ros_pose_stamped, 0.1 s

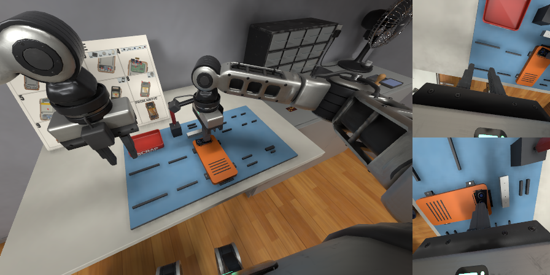R 437 -107 47, 0 0 -100, 99 16 0, 0. L 347 106 140, 0 0 -100, 16 -99 0, 32. Base. Head -15 47. Camera 117 -21 405, 65 -17 -74, -26 -97 0
right_pose: {position: {x: 0.4370, y: -0.1066, z: 0.0468}, orientation: {x: -0.648, y: -0.762, z: -0.001, w: 0.000}}
right_gripper: {position: 0.0000}
left_pose: {position: {x: 0.3475, y: 0.1062, z: 0.1397}, orientation: {x: -0.997, y: -0.079, z: -0.002, w: 0.000}}
left_gripper: {position: 0.0321}
base: {forward: 0.0000, left: 0.0000, turn_left: 0.000}
head: {pan: -0.260, tilt: 0.828}

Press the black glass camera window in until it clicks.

right_pose: {position: {x: 0.4357, y: -0.0997, z: 0.0417}, orientation: {x: -0.648, y: -0.762, z: -0.001, w: 0.000}}
left_pose: {position: {x: 0.3477, y: 0.1065, z: 0.1395}, orientation: {x: -0.997, y: -0.079, z: -0.001, w: 0.000}}
base: {forward: 0.0002, left: 0.0001, turn_left: 0.000}
head: {pan: -0.262, tilt: 0.828}
